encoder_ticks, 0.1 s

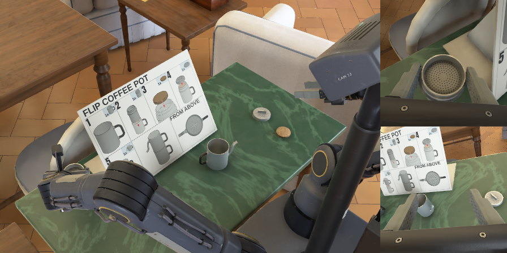R joints 33 -42 -24 137 44 59 94, 266 -312 275, 86 30 -41, 20 -94 -26, 73. L joints 20 29 -3 94 52 37 75, 588 286 125, 60 -49 -64, -63 -78 0, 63. Torso joints 496. Camera -210 614 1121, 50 -49 -71, -70 -72 1
2424,1573,1774,3607,2554,2717,3117,73,2275,2379,2014,3122,2636,2468,2897,63,496

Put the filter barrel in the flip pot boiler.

2389,1658,1698,3625,2536,2655,2989,73,2304,2296,2007,3197,2623,2513,2868,53,496
